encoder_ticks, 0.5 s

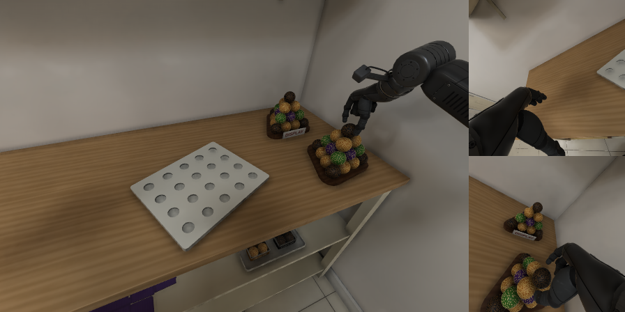R joints 113 72 -89 83 77 -74 26, 552 -500 161, 0 0 -100, 97 -25 0, 40, tips 15 9 125, 15 83 126, 7 44 66, -10 41 59, -22 41 53. L joints 149 68 -92 136 99 -111 91, 317 281 243, 0 0 -100, -88 -48 0, 96, tips 15 12 123, 21 -106 124, 4 -106 125, -13 -107 122, -28 -104 102. Torso joints 216. Base. Head -15 33. Camera 138 -24 453, 75 -21 -63, -25 -97 3
3337,2864,1038,2994,2924,1204,2349,40,15,9,125,15,83,126,7,44,66,-10,41,59,-22,41,53,3740,2822,1000,3601,3179,788,3087,96,15,12,123,21,-106,124,4,-106,125,-13,-107,122,-28,-104,102,216,0,0,2048,1882,2420

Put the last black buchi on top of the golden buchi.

3425,2815,1021,3123,2922,1100,2510,49,15,3,124,15,90,126,6,43,73,-10,40,64,-21,38,58,3742,2821,1001,3600,3181,786,3086,96,15,12,123,21,-106,124,4,-106,125,-13,-107,122,-28,-104,102,215,0,0,2048,1881,2419
